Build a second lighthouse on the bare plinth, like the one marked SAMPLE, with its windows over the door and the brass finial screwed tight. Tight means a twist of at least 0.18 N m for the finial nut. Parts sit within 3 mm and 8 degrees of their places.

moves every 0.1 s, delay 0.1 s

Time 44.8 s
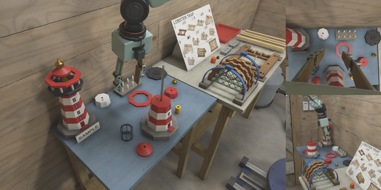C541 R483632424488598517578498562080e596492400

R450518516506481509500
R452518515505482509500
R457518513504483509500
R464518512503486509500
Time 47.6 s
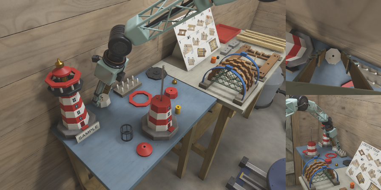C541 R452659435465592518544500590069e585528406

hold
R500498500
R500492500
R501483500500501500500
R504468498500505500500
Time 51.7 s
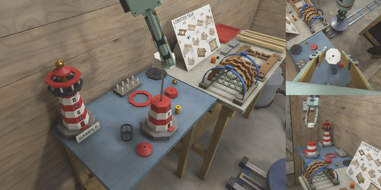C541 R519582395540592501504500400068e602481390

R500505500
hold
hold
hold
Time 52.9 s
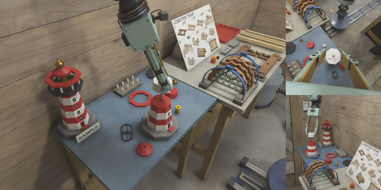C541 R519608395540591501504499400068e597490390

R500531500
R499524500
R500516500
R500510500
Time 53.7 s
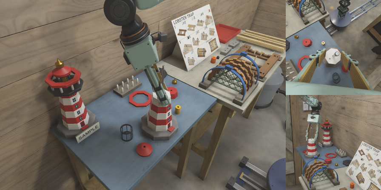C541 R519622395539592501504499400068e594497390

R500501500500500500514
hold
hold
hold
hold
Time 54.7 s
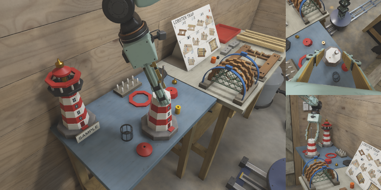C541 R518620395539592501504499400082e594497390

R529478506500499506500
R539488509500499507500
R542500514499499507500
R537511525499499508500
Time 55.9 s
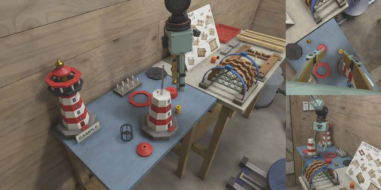C541 R539634431510600500509499400082e614467412

R494526537501499507500
R495526531501499506500
R496523523501500505500
R497520513501500504500
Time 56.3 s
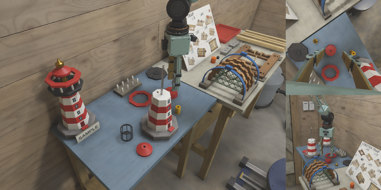C541 R537645446503600499510499400082e612473423

R498514505
R499507501
R500502500
hold
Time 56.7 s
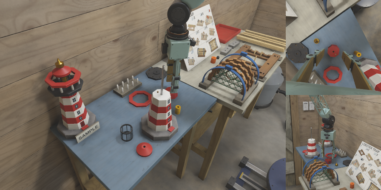C541 R536650448500600500510500400082e611476426

hold
R500505500
R500510500
R500519500
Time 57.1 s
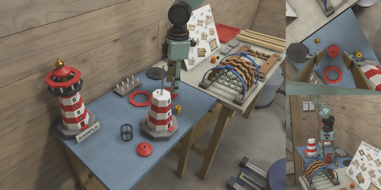C541 R537651448500600500510500400082e611476426

R500524500
R500522500
R500514500
R500505500
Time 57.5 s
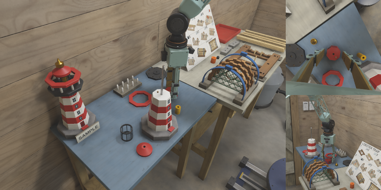C541 R537659448500600500510500400082e607482427

R500502500
hold
R500500500
R500500500500500500460
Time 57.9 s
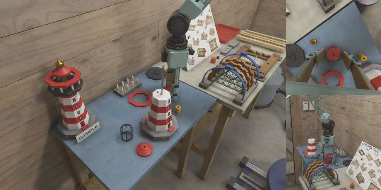C541 R537660448500600500510500400082e607483427

R500500500500500500460
R500500500500500500460
R500500500500500500468
hold
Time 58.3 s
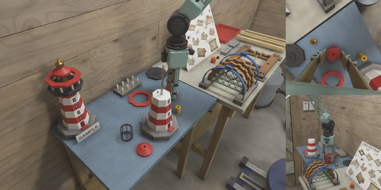C541 R537660448500600500510500400061e607483427

hold
R500499500
R500493500
R500484499
R499469497500503500500
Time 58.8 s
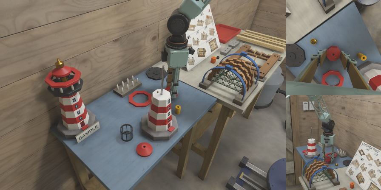C541 R537659448500600500510500400061e607482427

R498457493500507499500
R495450486500514499500
R493450480500519499500
R492452475499523499500
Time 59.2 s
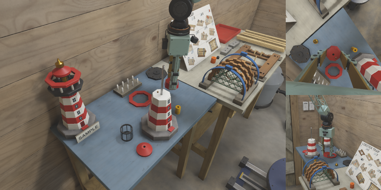C541 R535641444499600501496501400061e613472423

R491451474499525499500
R491452474499526499500
R491452473499526499500
R491453474499526499500
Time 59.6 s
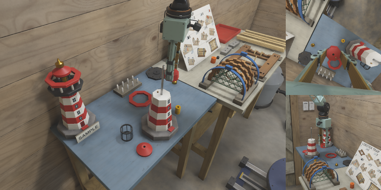C541 R532621434499600501461500408061e619461414

R490453474499526499500
R491453474499525499500
R491452474499525500500
R491453473499526500500
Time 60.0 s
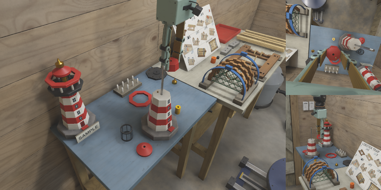C541 R528602423500600501430500428061e624452407

R490454472499527499500
R490456470499527499500
R489458468500527499500
R487465463500527500500
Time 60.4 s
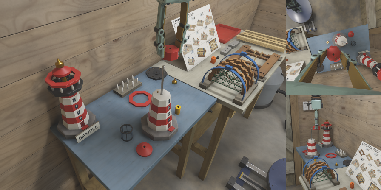C541 R524583412500600500408500460061e629446400

R486478460499526500500
R487495464499520499500
R491508474499513500500
R495514487499507500500
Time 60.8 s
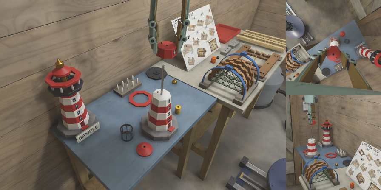C541 R519575397501600501400501492061e629446392

R499510496
R500505500
hold
hold
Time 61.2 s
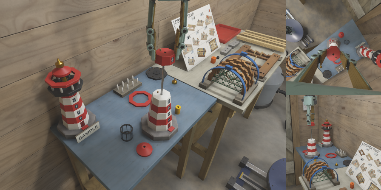C541 R518579395500600500400500496061e626448390

hold
R499507500
R499514500
R499516500
R501510500
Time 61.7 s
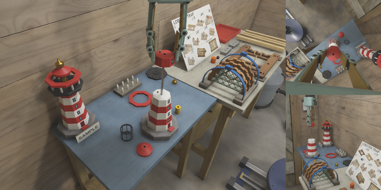C541 R518582395500600500400500496061e625449390

R501504500
hold
hold
hold
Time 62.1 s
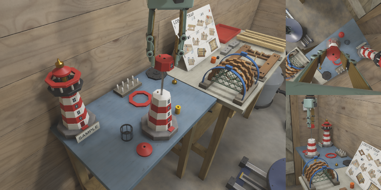C541 R518585395500600500400500496061e625450390

R500508500
R500518500
R500534500
R500544500
R499548500
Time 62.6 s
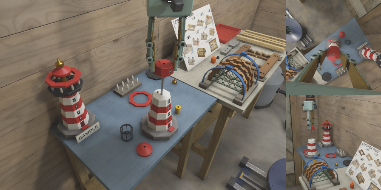C541 R518592395501600500400501496061e622453390

R500544500
R500534500
R500527500
R500518500
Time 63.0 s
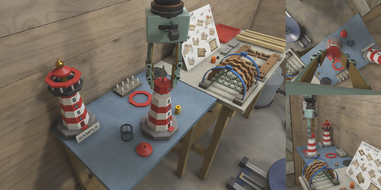C541 R518610395501600500400501496061e616460391

R500512500
R500504500
R500501500
R500500500
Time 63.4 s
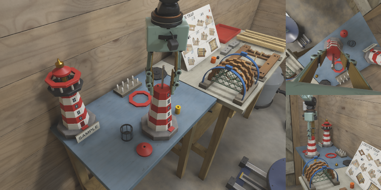C541 R518615395500600500400500496061e614463391

hold
R500500500500500500540
R500500500500500500540
R500500500500500500540
R500500500500500500540
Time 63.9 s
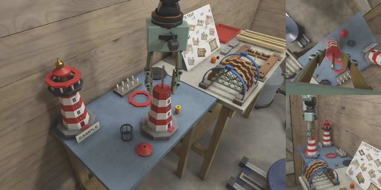C541 R518615395500600500400500496076e614462391

R500500500500500500540
R500500500500500500535
hold
hold
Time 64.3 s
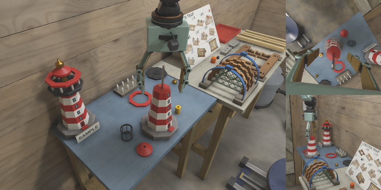C541 R518615395500600500400500496131e614462391

R500499500
R500492500
R500485503
R500485519500499500500
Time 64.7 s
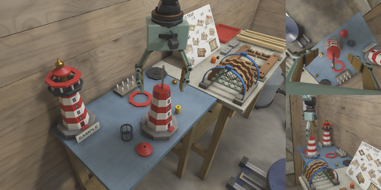C541 R518613395500600500400500496132e615462391

R501493536500497500500
R501507549499497500500
R501516552499497500500
R501522553500497500500
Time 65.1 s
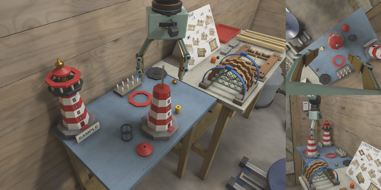C541 R519612410500600500400500492132e616461398

R501523552501496500500
R502522552501496500500
R501523552501497500500
R500522553501497501500
